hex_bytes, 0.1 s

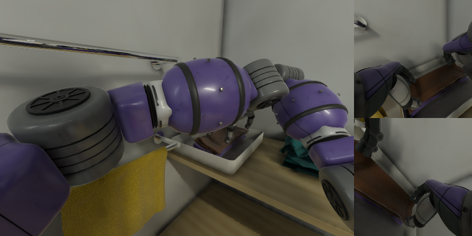R 242 169 569, 18 91 37, -64 -18 75, 44, tips 15 17 124, 24 76 125, 7 76 125, -10 40 66. L 126 169 436, 18 91 37, 64 18 -75, 44, tips 15 -17 125, 24 -76 126, 6 -76 125, -10 -40 66. Base. Head 0 15. Camera 1397, 0 26 97, 100 0 0

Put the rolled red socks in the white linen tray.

7EA7EE7CB7DB80C81388A80080080080080080080080080080080080081880E7D18287ED8148A8800800800800800800800800800800800800800800800800800
